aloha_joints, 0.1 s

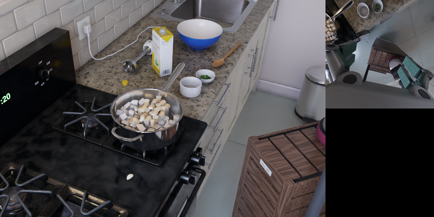R joints -59 -5 83 0 102 58, 506 193 430, 1 1 -100, 1 -100 -1, 112. Camera -499 938 879, 74 -28 -61, -34 -94 2
[-1.032, -0.096, 1.448, -0.003, 1.781, 1.018, 1.00]

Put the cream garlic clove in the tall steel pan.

[-1.118, -0.107, 1.506, -0.023, 1.696, 1.040, 0.64]
